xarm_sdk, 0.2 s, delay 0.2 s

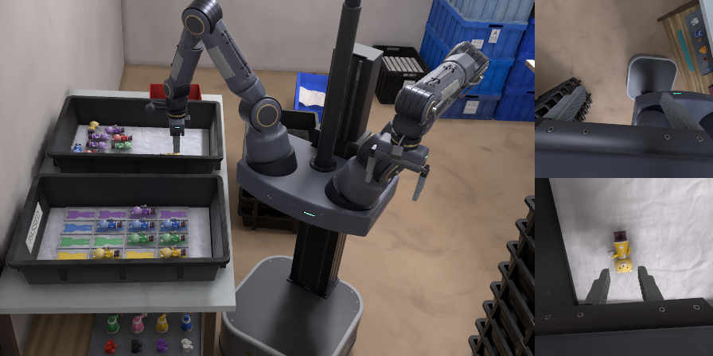R 100 -492 63, 0 0 -100, -77 -64 0, 40. L 300 301 375, 0 0 -100, 0 -100 0, 110. Base. Camera 1458 532 1184, -73 -35 -59, -50 86 9
right.set_servo_cartesian([99.7, -492.3, 63.4, -179.9, -0.3, -50.3])
right.set_gripper_position(311)
left.set_servo_cartesian([300.0, 300.8, 375.5, -180.0, 0.1, 0.0])
left.set_gripper_position(850)
base.move(0.0, 0.0, 0.0)

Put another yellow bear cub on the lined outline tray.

right.set_servo_cartesian([100.2, -493.6, 28.1, -179.8, 0.4, -49.8])
right.set_gripper_position(187)
left.set_servo_cartesian([300.3, 300.3, 375.5, -180.0, 0.0, 0.0])
base.move(-0.2, 0.0, 0.0)
